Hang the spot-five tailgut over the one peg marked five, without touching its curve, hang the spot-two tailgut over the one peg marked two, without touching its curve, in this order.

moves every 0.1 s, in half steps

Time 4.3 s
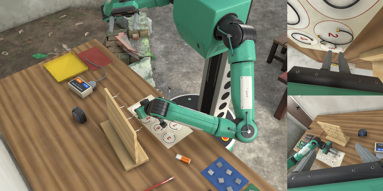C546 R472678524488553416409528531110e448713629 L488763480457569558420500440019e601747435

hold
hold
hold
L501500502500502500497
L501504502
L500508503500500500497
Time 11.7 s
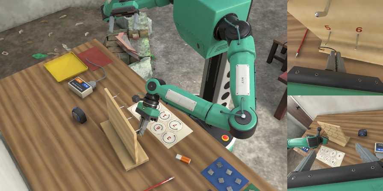C546 R472678524488553416409528531110e448714629 L490749431466574442448536577004e585706413

L480500490
L480502490
L483506491
L485510494
L489514496
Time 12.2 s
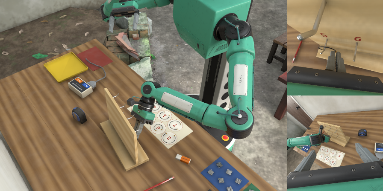C546 R472678524488553416409528531110e448714629 L485751428466574442448536577004e583707413

L496516498
L500512500
L501508502
hold
hold
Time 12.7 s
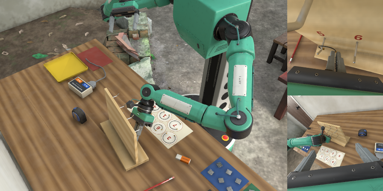C546 R472678524488553416409528531110e448713629 L484754428466574442448537577004e582708414

hold
L500498500500500500510
L500498500500500500509
L501498502
hold
R502504499500498500460 L508498504
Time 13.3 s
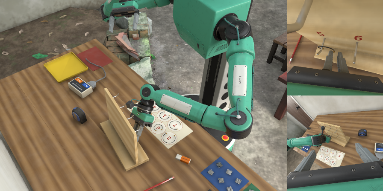C546 R472678524488553416409528531110e448714629 L484754428466574442448537577013e582708414

R504516492500492503460 L522498509
R505534484498482504460 L543494507
R508556474498470507460 L566486497
R512574466496460508460 L581478483500500500540
R514588459496452511470 L582470469500500500540
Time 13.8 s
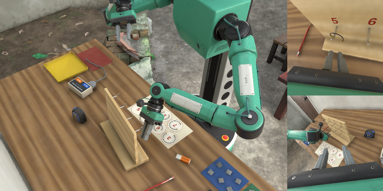C546 R473690518503551414404524511030e452723632 L497752428466574442448536577013e594705412

R511596456496448511500 L578466457500500500540
R511598456496446511500 L572462449500500500540
R513600457496446511500 L568460445500500500540
R511600459497446512500 L564458443500500500540
R511598459495446514500 L563458441500500500540
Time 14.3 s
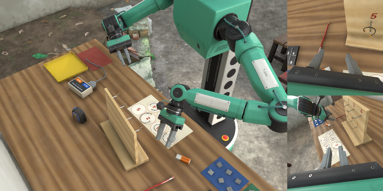C546 R476716506538551423408514464019e459735629 L516742415466574442448536577068e619693411

R511598461495446514500 L562458440500500500540
R512600463497446512500 L556458442500500500521
R510600464497446512500 L550462447
R509594465496450511500 L542468453
R510582470496460511500 L530474464
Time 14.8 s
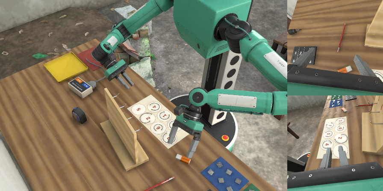C546 R479742496565554446434504425019e462740612 L530733400466574443448536577110e639682416

R509564478496472508500 L520482480
R507544487498484504500
R507528492 L503496500
hold
hold
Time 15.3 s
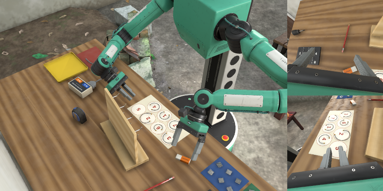C546 R481754491570555455445500416019e464742605 L532731397466574442448536577110e642680417

hold
hold
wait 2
R501496504 L499496506
hold
hold
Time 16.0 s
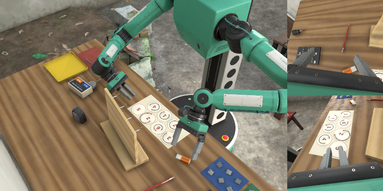C546 R481753492570555454445500416019e464742606 L532731397466574442448536577110e642680417

hold
R512502496e509506488
R525506486e512510483
R543512474e516514475
R554518466e520516470
R561524461
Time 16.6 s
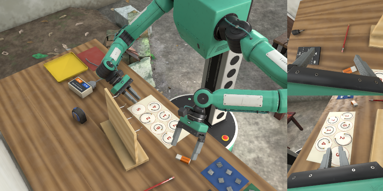C546 R489756486570555454445500416019e468744601 L532731397466574442448536577110e642680417

R561526461500500503500
R554526466 L500498503
R546524472
R535520480
R523514487500502500500
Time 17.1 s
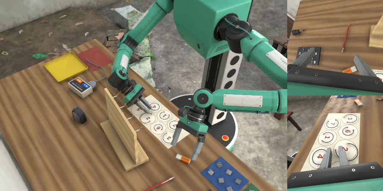C546 R501762478569556455445500416019e473748594 L532731397466574442448536577110e641680417

R511506494
hold
hold
R501498504500500500497
R504502502
